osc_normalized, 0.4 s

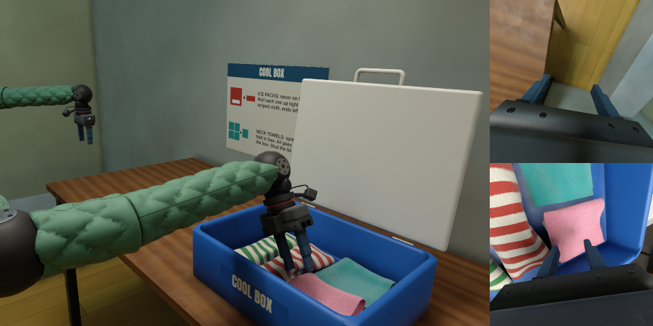R 541 -970 109, -7 -47 -88, -12 -87 47, 47. L 731 298 147, 0 1 -100, 7 100 1, 79. Camera -76 -1317 525, 74 61 -27, 64 -77 3

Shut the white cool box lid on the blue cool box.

[0.037, 0.052, 0.198, 0.136, -0.024, 0.015, 0.09, 0.000, 0.001, 0.000, 0.000, 0.000, 0.000, -0.44]
